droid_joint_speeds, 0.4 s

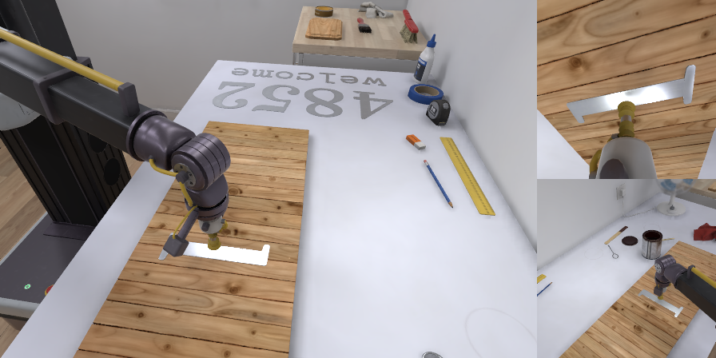R joints -68 84 167 167 0 -84 68, 350 752 42, 0 0 -100, 0 -100 0, 40. Torso joints 617. Camera 702 900 521, -75 -10 -65, -15 99 1

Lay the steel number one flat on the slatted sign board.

[0.00, 0.21, -0.004, -0.004, 0.00, -0.21, 0.00, 0.00, 0.000]
